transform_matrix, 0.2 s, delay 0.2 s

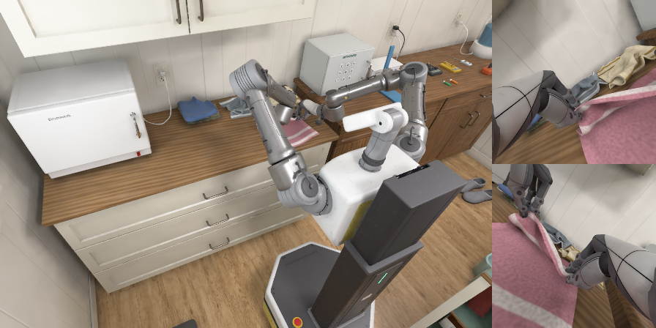R 657 -149 484, 47 16 -87, 82 27 50, 0, tips 16 39 135, 26 54 136, 7 56 136, -11 51 131. L 680 39 521, 45 0 -89, -89 0 -45, 0, tips 16 -37 134, 26 -52 135, 7 -54 137, -11 -51 132. Base. Camera -358 633 1375, 63 -31 -71, -42 -91 3
right matrix: -0.314 0.823 0.474 0.657 0.949 0.272 0.157 -0.149 0.001 0.499 -0.866 0.484; gripper: 0.000; thumb: 0.016 0.039 0.135; index: 0.026 0.054 0.136; middle: 0.007 0.056 0.136; ring: -0.011 0.051 0.131
left matrix: -0.002 -0.894 0.448 0.680 -1.000 0.003 0.000 0.039 -0.001 -0.448 -0.894 0.521; gripper: 0.000; thumb: 0.016 -0.037 0.134; index: 0.026 -0.052 0.135; middle: 0.007 -0.054 0.137; ring: -0.011 -0.051 0.132
base: 0.000 0.000 0.000

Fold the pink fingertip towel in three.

right matrix: -0.314 0.823 0.474 0.657 0.949 0.272 0.158 -0.149 0.001 0.500 -0.866 0.484; thumb: 0.018 0.056 0.129; index: 0.023 0.044 0.131; middle: 0.006 0.051 0.133
left matrix: -0.001 -0.882 0.471 0.667 -1.000 0.001 -0.001 0.042 0.001 -0.471 -0.882 0.509; thumb: 0.018 -0.057 0.127; index: 0.022 -0.040 0.130; middle: 0.006 -0.046 0.132; ring: -0.011 -0.052 0.132
